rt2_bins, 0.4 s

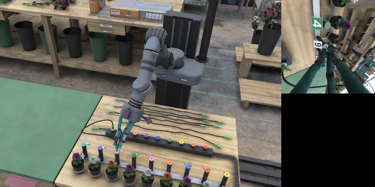R 746 -63 944, 55 -18 -82, 56 80 20, 15. Base. Camera 1415 286 1861, -73 -27 -63, -36 93 2

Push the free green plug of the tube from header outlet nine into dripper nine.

0 127 128 115 129 132 128 255 128 128 128
